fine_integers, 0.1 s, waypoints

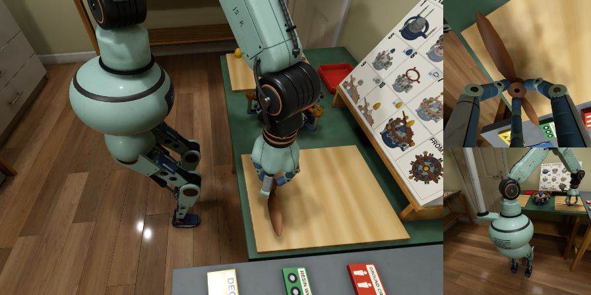R 320 -440 857, 0 1 -100, 56 -83 -1, 28, tips 0 -22 145, 19 11 146, -20 10 145. Base. Camera 204 -758 1342, 2 67 -74, 100 -8 -4
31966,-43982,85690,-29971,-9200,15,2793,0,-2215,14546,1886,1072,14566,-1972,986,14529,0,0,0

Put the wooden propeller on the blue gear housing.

33960,-38578,91720,-30009,-9186,41,1312,0,-952,13960,-14,-29,13566,-72,186,13529,-47,4,2
